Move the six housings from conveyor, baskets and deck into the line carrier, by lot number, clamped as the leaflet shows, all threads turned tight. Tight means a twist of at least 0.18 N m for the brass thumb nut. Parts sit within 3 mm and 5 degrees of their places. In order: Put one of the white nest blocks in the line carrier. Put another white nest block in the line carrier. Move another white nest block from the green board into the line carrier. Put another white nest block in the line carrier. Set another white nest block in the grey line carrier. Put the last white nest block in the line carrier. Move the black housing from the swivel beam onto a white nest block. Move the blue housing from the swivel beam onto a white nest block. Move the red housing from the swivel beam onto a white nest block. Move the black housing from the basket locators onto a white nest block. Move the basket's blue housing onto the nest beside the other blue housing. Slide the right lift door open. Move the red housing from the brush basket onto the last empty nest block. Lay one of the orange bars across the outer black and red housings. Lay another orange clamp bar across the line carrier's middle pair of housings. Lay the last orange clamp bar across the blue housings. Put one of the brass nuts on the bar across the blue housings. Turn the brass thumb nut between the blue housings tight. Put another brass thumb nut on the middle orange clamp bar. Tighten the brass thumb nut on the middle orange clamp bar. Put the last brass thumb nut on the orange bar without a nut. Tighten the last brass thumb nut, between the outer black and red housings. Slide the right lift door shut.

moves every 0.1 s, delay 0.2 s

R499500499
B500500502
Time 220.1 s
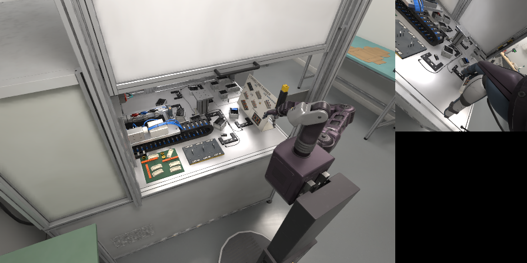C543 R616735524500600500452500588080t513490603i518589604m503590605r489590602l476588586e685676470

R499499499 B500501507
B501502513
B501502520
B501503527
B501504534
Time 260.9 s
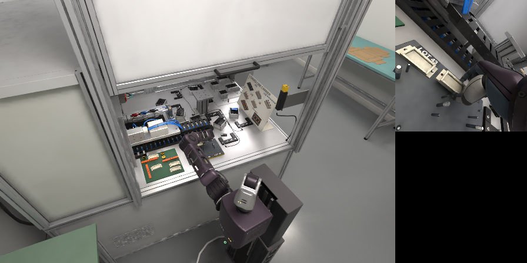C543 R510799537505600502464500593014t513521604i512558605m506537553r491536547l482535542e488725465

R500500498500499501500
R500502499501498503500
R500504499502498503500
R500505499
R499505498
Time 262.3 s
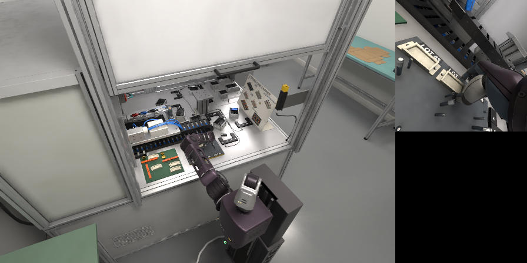C543 R510803537502600503462498592014t512521604i513559605m506537553r491536547l482535542e490727466

Rt500498500i500502500
Rt500496500i501504500
Rt501493500i501506500m500500502r500500501l500500501
Rt501492500i500505500m500500505r500498505l500498504
Rt501491501i499503500m500499507r500499504l500499503
Rt501492501m500499506r500498504l501498505
R500494498m500500505r500499504
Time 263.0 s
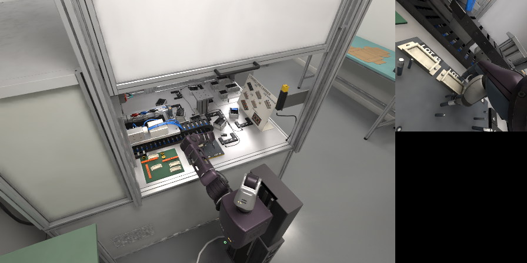C543 R510803537502600503462498592023t512516604i513565605m506537556r491535549l481534545e490727466

R500484498t501494500r500499504l501499503
R497472497t500499500r500501503
R491464493t500503500r500500502l500500501
R480464487r500500501l500500501e486467485
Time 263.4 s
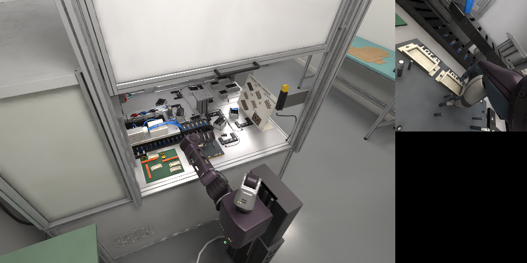C543 R510801537502600503462498592029t513509605i512566605m506537562r491533554l482533548e489726465

R468471479
R460479474500499499500
R455483471
R454487470499499498500
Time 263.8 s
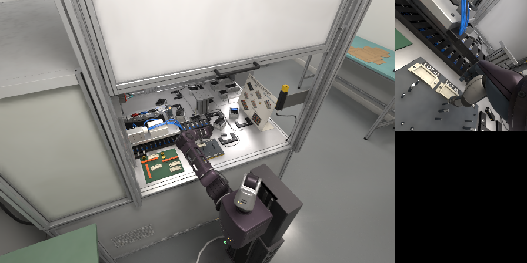C543 R503788532502600504462497592027t513512605i512566605m506537562r491534555l482532550e483714460

R454491470499498498500
R454495471e486481474
R454498470500499499500e487484475
R454499470500499499500e487487475
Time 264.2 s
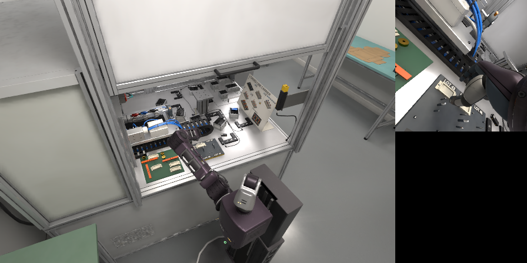C543 R484783521504600504460498592026t513512605i512566605m506537562r491534555l482532550e475702448

R454499470500499499500e488490476
R454502470500499499500
R455508470500498499500
R456514471
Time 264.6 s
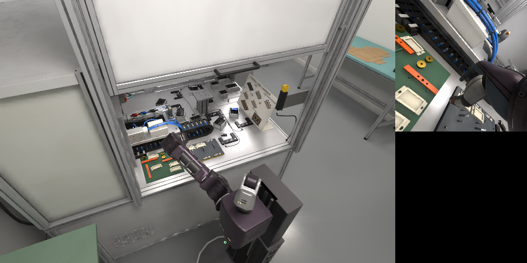C543 R463782508506600504459499591026t513512605i512566605m506537562r491534555l482532550e468695434

R458520473500499499500
R461523475500499499500
R464524476
R469520479499499500500
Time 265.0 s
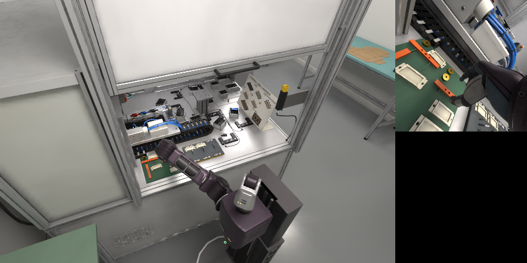C543 R445789497507600504457499590026t513512605i512566605m506537562r491534555l482532550e462700427

R477514484
R486509490500499500500
R493505495
R497502497500500500500
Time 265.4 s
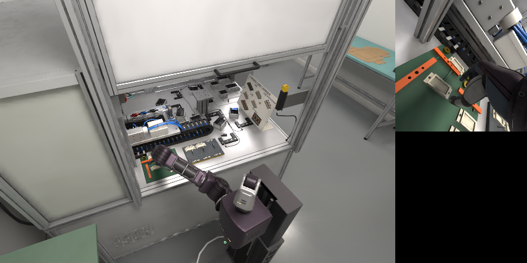C543 R434796491508600504456500590026t513512605i512566605m506537562r491534555l482532550e459703426

hold
hold
hold
hold
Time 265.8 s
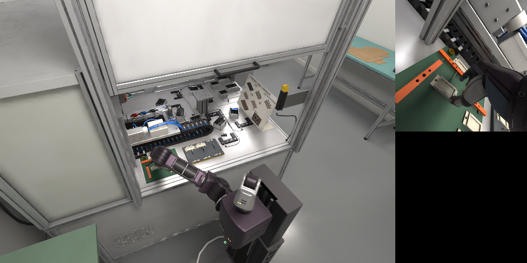C543 R432797489508600504456500590026t513512605i512566605m506537562r491534555l482532550e459704426

hold
hold
hold
R502500500
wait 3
R502508499
